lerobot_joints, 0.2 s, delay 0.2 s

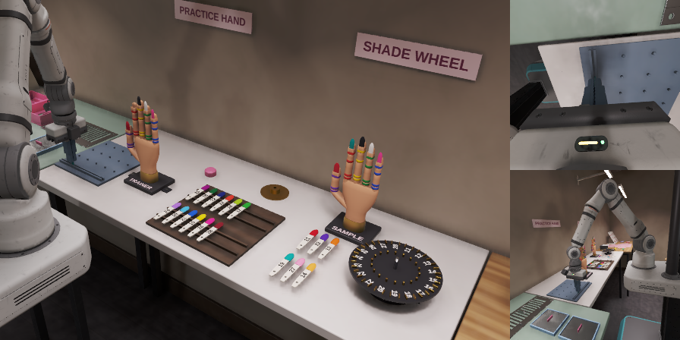R joints -42 35 116 0 29 132, 416 315 841, 1 0 -100, 100 1 1, 1. Torso joints 491. Base. Camera -358 -896 1558, 72 49 -49, 58 -82 4
{"j1.pos": -41.7, "j2.pos": 34.8, "j3.pos": 115.7, "j4.pos": -0.5, "j5.pos": 29.4, "j6.pos": 131.7, "grip.pos": 1, "t1.pos": 490.5, "forward.pos": 0.0, "left.pos": 0.0, "turn_left.pos": 0.0}

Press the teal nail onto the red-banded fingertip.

{"j1.pos": -39.2, "j2.pos": 28.1, "j3.pos": 116.5, "j4.pos": -0.4, "j5.pos": 35.1, "j6.pos": 129.0, "grip.pos": 0, "t1.pos": 490.6, "forward.pos": 0.2, "left.pos": 0.0, "turn_left.pos": 0.0}
